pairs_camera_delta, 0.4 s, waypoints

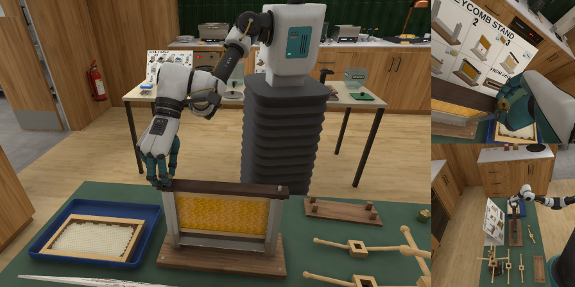R -110 77 568, 3 87 50, -35 48 -81, 20, tips 14 30 123, 24 63 125, 6 68 125, -10 43 55, -22 42 51. Base. Camera 599, -2 -86 -50

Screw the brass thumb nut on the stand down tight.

position x=-1 y=-2 z=-1 rotation rx=+0.3 ry=+0.5 rz=+0.5 grip=+8 thumb thumb_x=+0 thumb_y=-6 thumb_z=+0 index index_x=+0 index_y=+5 index_z=+0 middle middle_x=+0 middle_y=+5 middle_z=+0 ring ring_x=+0 ring_y=+0 ring_z=+0 little little_x=+0 little_y=+0 little_z=+0 | base forward=+0 left=+0 turn_left=+0.0
